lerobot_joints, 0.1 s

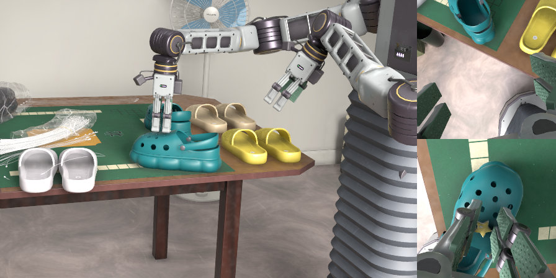R joints 62 48 -62 78 -111 90 47, 658 -354 117, 3 -1 -100, -37 -93 0, 25. L joints 64 17 -75 123 -132 89 50, 407 -136 227, 35 -37 -86, -72 -70 1, 112. Torso joints 284. Camera 1184 1324 585, -36 -89 -28, -93 36 6
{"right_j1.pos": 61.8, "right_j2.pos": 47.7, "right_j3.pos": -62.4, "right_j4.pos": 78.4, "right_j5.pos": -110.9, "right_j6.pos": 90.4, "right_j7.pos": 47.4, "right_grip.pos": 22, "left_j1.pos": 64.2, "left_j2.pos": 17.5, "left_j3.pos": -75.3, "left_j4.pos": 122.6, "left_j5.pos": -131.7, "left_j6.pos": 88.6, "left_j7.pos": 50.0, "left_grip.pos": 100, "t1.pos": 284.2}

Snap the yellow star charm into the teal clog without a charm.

{"right_j1.pos": 60.6, "right_j2.pos": 47.5, "right_j3.pos": -63.1, "right_j4.pos": 77.6, "right_j5.pos": -111.3, "right_j6.pos": 89.0, "right_j7.pos": 47.0, "right_grip.pos": 0, "left_j1.pos": 64.3, "left_j2.pos": 17.4, "left_j3.pos": -75.3, "left_j4.pos": 122.3, "left_j5.pos": -131.6, "left_j6.pos": 88.5, "left_j7.pos": 49.8, "left_grip.pos": 100, "t1.pos": 283.7}
